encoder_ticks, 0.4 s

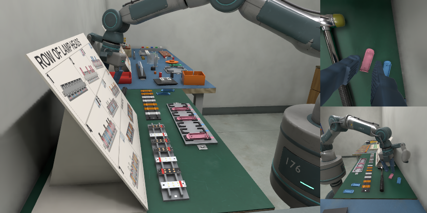R joints 43 58 51 8 58 90, 632 -514 55, 24 -7 -97, 67 -71 22, 27. Torso joints 76. Base. Camera 783 357 310, -39 -85 -35, -91 40 2
2533,2707,2633,2138,2704,3070,27,76,0,0,2048

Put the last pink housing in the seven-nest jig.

2531,2725,2629,2140,2686,3068,27,76,0,0,2048
